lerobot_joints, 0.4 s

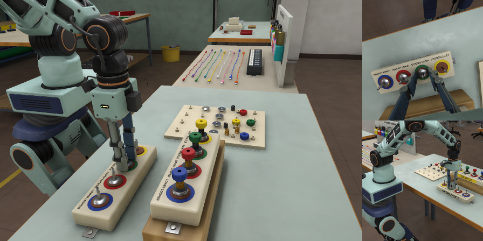R joints 85 45 63 113 -51 55 4, 385 -265 922, 0 0 -100, -1 100 0, 36. Torso joints 368. Base. Camera 661 -720 1277, -26 85 -46, 96 27 -3
{"j1.pos": 85.0, "j2.pos": 45.4, "j3.pos": 63.4, "j4.pos": 113.5, "j5.pos": -50.8, "j6.pos": 54.8, "j7.pos": 4.2, "grip.pos": 26, "t1.pos": 368.4, "forward.pos": 0.0, "left.pos": 0.0, "turn_left.pos": 0.0}

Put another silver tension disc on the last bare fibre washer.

{"j1.pos": 87.2, "j2.pos": 43.2, "j3.pos": 67.3, "j4.pos": 112.8, "j5.pos": -47.7, "j6.pos": 58.0, "j7.pos": 2.8, "grip.pos": 26, "t1.pos": 368.3, "forward.pos": 0.0, "left.pos": 0.0, "turn_left.pos": 0.0}
